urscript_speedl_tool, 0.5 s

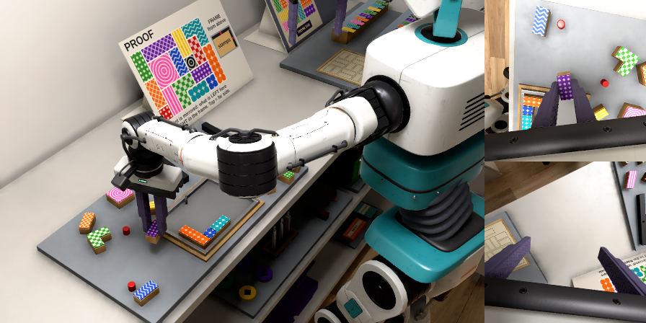R 196 729 1432, -1 100 1, -92 -1 -38, 128. L -191 895 871, -1 100 0, -95 -1 31, 23. Base. Camera 992, 0 63 77, 100 0 0

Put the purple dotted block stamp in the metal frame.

speedl(in_tool([0.000, 0.000, 0.000, 0.00, 0.00, 0.00]), a=5) # right
rq_move(0) # right
speedl(in_tool([-0.149, -0.109, 0.012, 0.01, 0.00, 0.47]), a=5) # left
rq_move(230) # left
set_base([0.000, 0.000, 0.000])
